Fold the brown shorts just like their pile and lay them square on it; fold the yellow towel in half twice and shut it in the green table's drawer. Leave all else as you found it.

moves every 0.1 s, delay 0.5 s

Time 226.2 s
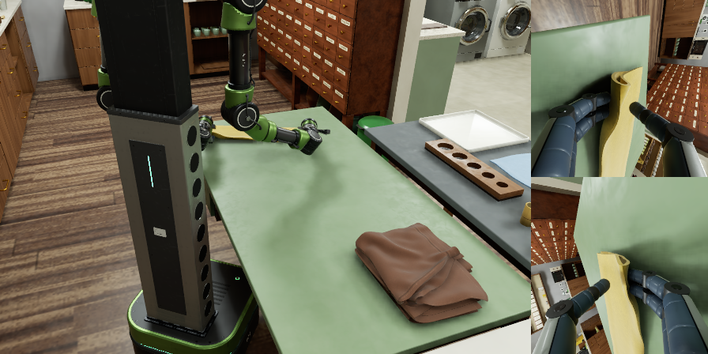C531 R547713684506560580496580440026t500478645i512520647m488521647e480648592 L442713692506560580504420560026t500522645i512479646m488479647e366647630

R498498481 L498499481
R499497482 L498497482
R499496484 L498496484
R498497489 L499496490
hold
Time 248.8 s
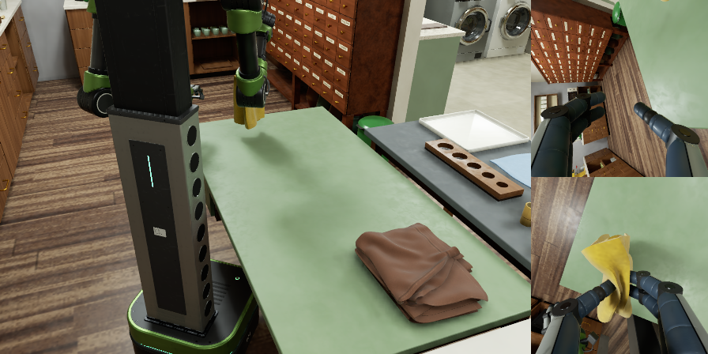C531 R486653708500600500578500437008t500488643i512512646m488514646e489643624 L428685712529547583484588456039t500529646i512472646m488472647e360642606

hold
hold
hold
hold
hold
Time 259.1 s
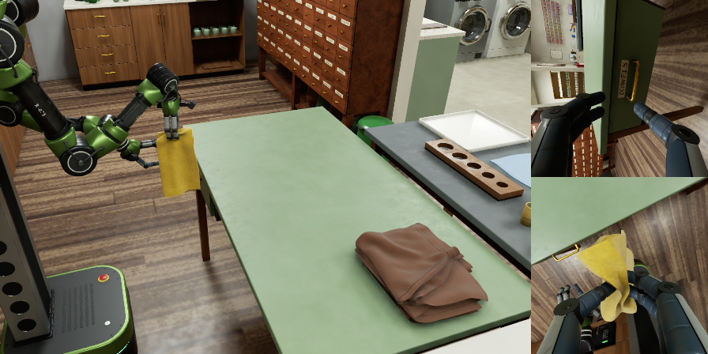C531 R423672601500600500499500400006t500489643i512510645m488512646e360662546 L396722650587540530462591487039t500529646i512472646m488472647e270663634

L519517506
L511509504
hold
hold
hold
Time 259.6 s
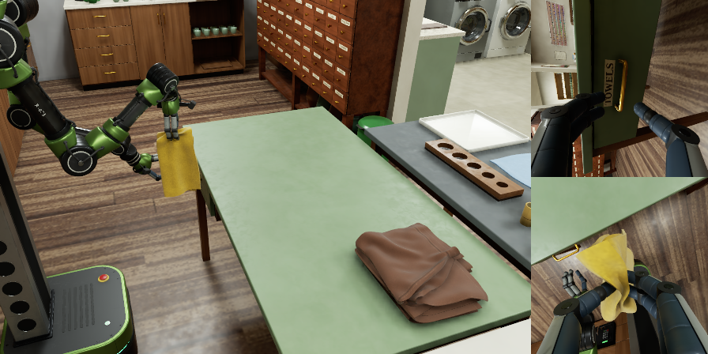C531 R423672601500600500499500400005t500489643i512510645m488512646e360662546 L405737653588537530465593488039t500529646i512472646m488472647e283666634

hold
hold
hold
hold
hold
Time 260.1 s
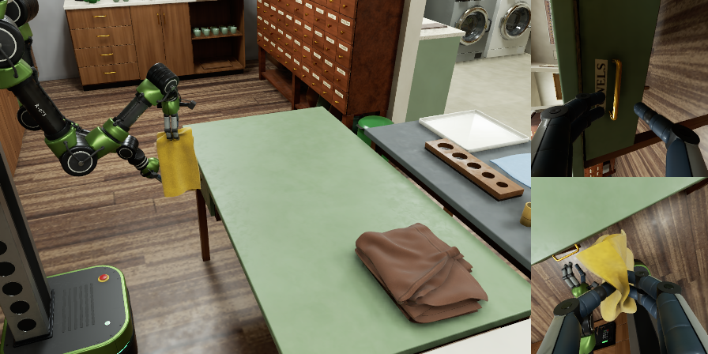C531 R423672601500600500499500400005t500489643i512510645m488512646e360662546 L410742654588538530464593488039t500529646i512472646m488472647e290666634

L502500500
L505501502t500499500i500501500m500501500
L509501503
L512502504
L513503505t500496499i500503499m500503499
L514504505t500499500i500500501m500501500
L514504505t500497499i500502499m500503499
L514504505t500499500i500502500m500502500
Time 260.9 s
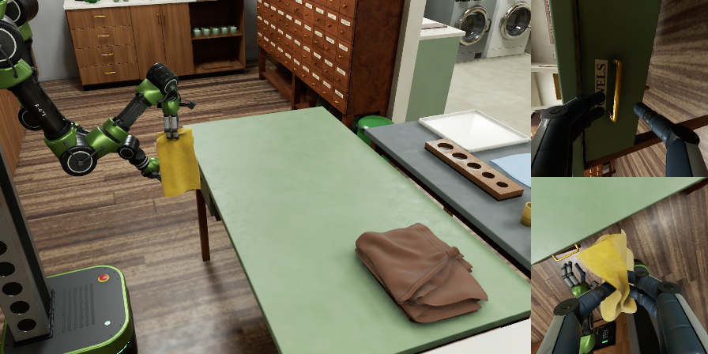C531 R423672601500600500499500400005t500489643i512510645m488512646e360662546 L412742655588537529464593488038t500528646i512473646m488473647e292666634

L514504505t500496499i500503499
L513505504t500499501i500502501m500502501
L511505503t500497500i500502500m500503500
L508504503t500500501i500501501m500501501
L504502502
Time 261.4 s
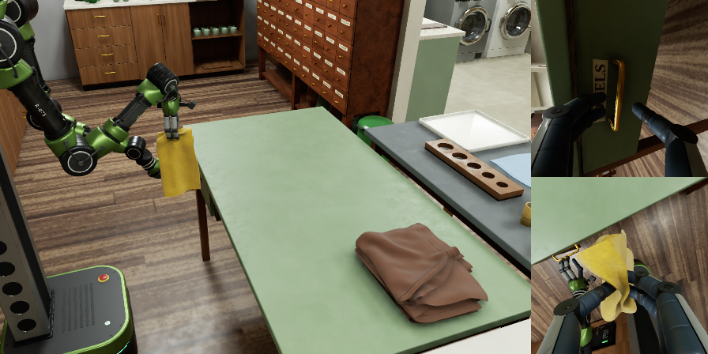C531 R423672601500600500499500400005t500489643i512510645m488512646e360662546 L418744657588537530464593488034t500526645i512475646m488475646e298667635

Lm500499500
Lt500501500
hold
hold
Lt500495500i500506500m500505500
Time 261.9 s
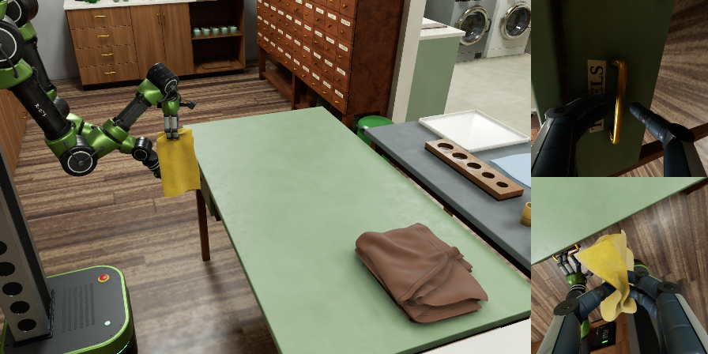C531 R423672601500600500499500400005t500489643i512510645m488512646e360662546 L423746659588538530464593488029t500523645i512477647m488478647e305666636

hold
Lt500495500i500506500m500505500
Lt500495500i500506500m500505500
Lt500495500i500506500m500505500
Lt500495500i500506500m500505500
Lt500495500i500506500m500505500
Lt500495500i500506500m500505500
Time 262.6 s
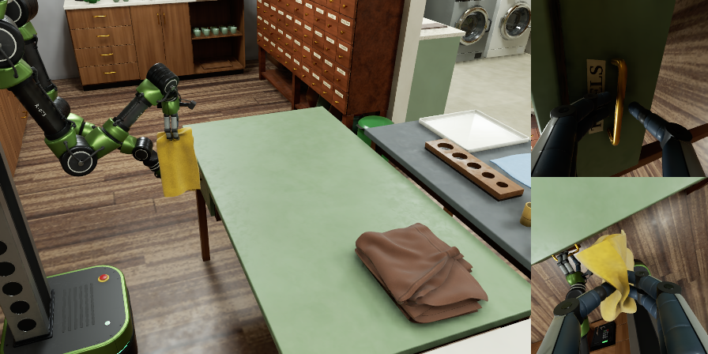C531 R423672601500600500499500400005t500489643i512510645m488512646e360662546 L423746659588538530464593488022t500520646i512482647m488481647e306666636

Lt500495500i500506500m500505500
Lt500495500i500506499m500505500
Lt500495500i500502499m500505500
Lt500499500i500503499m500501500
Lt500491496i500509496m500506497
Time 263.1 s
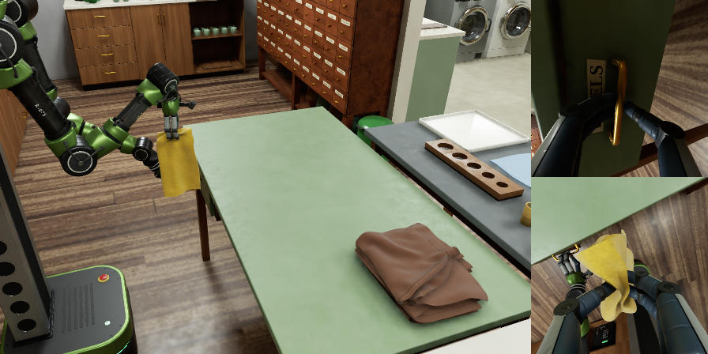C531 R423672601500600500499500400005t500489643i512510645m488512646e360662546 L423746659588538530464593488008t500513646i512490647m488487647e306666636

Lt500484491i500516493m500512494
Lt500479487i500519490m500516491
L499498499500499499500m500513493
Lt500482490i500514493m500511495
Lt500483491
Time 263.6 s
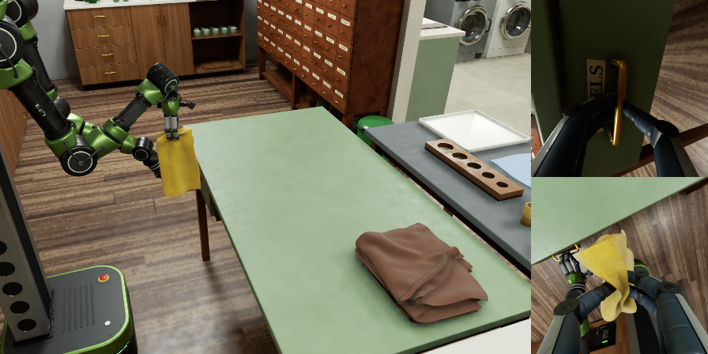C531 R423672601500600500499500400005t500489643i512510645m488512646e360662546 L423746659588538530464593488000t500509646i512493647m488492647e306666636

hold
Lm500510495
hold
hold
L498497499t500482490
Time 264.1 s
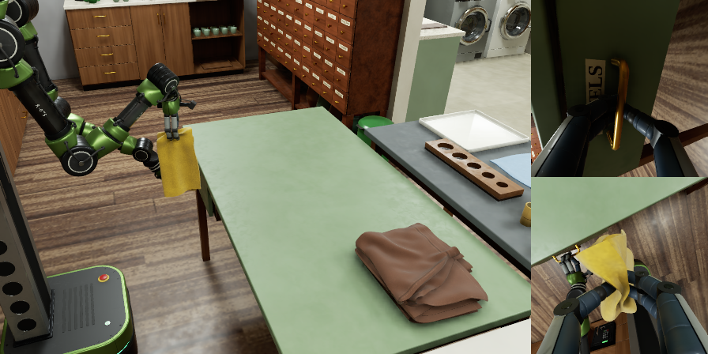C531 R423672601500600500499500400005t500489643i512510645m488512646e360662546 L423747659588537530465593488000t500505643i512500645m488499644e306666636

L496497498
L493498497
L491498496
L487498495
L484498494
L480498493
L478497492
L474497491
L472498490
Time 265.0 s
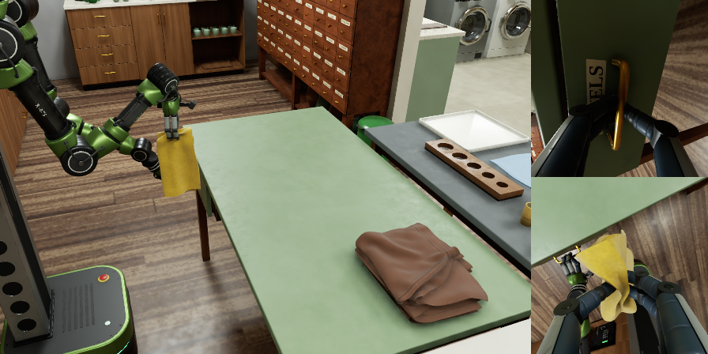C531 R423672601500600500499500400005t500489643i512510645m488512646e360662546 L422747659588537530465593488000t500505644i512500645m488499644e304666635

L469498489
L467498488
L466498488
L466498488
L467498488
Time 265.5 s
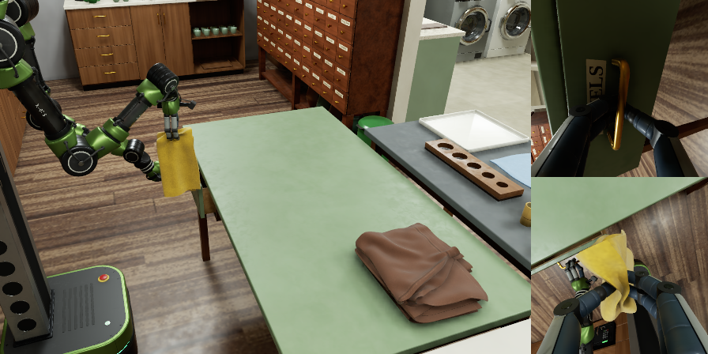C531 R423672601500600500499500400005t500489643i512510645m488512646e360662546 L413747656588537530465593488000t500505644i512500645m488499644e294667634

L467497488
L469497489
L470498489
L472498490
L474498491
